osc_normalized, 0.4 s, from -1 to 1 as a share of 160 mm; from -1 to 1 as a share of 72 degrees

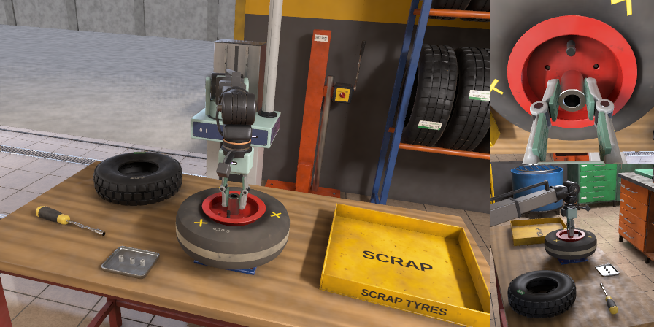R 831 242 148, -1 0 -100, 0 -100 0, 29. Base. Camera 1614 427 586, -90 -19 -39, -23 97 5

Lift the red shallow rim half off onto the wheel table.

[-0.134, -0.022, 0.238, 0.000, 0.000, 0.000, 0.98, 0.000, 0.000, 0.000]
